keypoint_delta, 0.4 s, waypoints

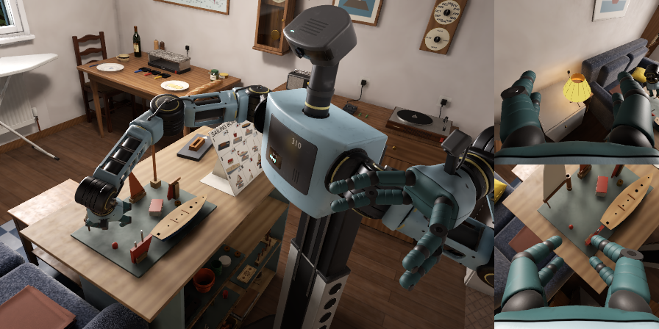R -326 679 734, -13 82 56, 98 1 21, 40, tips 19 -28 131, 19 28 131, -19 28 131, -19 -28 131. L 177 279 312, -87 33 -37, -40 -3 91, 112, tips 19 66 131, 19 -66 131, -19 -66 131, -19 66 131. Base. Camera 924, 5 54 84, 100 -8 0

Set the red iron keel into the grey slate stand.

R490571549555521496562520434t500500500i500500500m500500500r500500500 L500500500 B500500500
